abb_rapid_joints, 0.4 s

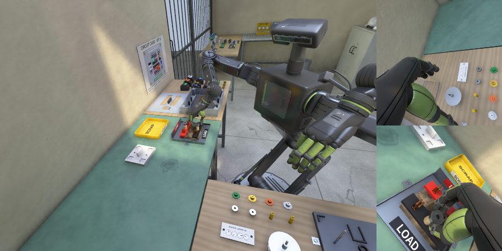R joints 115 57 -124 135 53 -75 101, 417 -230 927, 0 0 -100, 96 -28 0, 21, tips 16 30 124, 24 66 125, 6 66 125, -10 40 59, -21 40 53. L joints 106 85 -55 120 96 -103 35, 337 371 1172, 0 0 -100, -100 0 0, 96, tips 15 12 123, 21 -106 124, 4 -106 125, -13 -107 122, -28 -104 102. Torso joints 385. Base. Camera 737 584 1537, -25 -78 -58, -93 36 -8
T_ROB_R: MoveAbsJ [115.5,57.2,-124.0,134.7,53.0,-75.2,100.8], vmax, fine, tool0;
T_ROB_R: g_MoveTo 21.1;
T_ROB_R: Set_thumb [16.5,29.8,123.8];
T_ROB_R: Set_index [24.4,66.2,125.4];
T_ROB_R: Set_middle [5.9,65.6,125.2];
T_ROB_R: Set_ring [-9.6,39.8,59.0];
T_ROB_R: Set_little [-21.1,39.9,53.2];
T_ROB_L: MoveAbsJ [106.3,85.4,-55.2,120.3,95.9,-103.0,35.2], vmax, fine, tool0;
T_ROB_L: g_MoveTo 96.0;
T_ROB_L: Set_thumb [15.1,12.0,123.1];
T_ROB_L: Set_index [21.1,-105.7,124.2];
T_ROB_L: Set_middle [4.0,-106.2,125.3];
T_ROB_L: Set_ring [-12.5,-106.9,121.5];
T_ROB_L: Set_little [-28.1,-104.4,102.2];
Set_torso [385.4];
Set_base [0.0,0.0,0.0];

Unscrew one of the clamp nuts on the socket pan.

T_ROB_R: MoveAbsJ [118.0,71.1,-126.0,130.4,64.4,-48.2,45.2], vmax, fine, tool0;
T_ROB_R: g_MoveTo 6.5;
T_ROB_R: Set_thumb [16.9,54.9,114.7];
T_ROB_R: Set_index [21.4,51.2,120.3];
T_ROB_R: Set_middle [5.9,51.8,119.3];
T_ROB_R: Set_ring [-10.6,41.6,56.5];
T_ROB_R: Set_little [-21.2,41.0,51.2];
T_ROB_L: MoveAbsJ [106.3,85.5,-55.2,120.4,95.9,-103.0,35.2], vmax, fine, tool0;
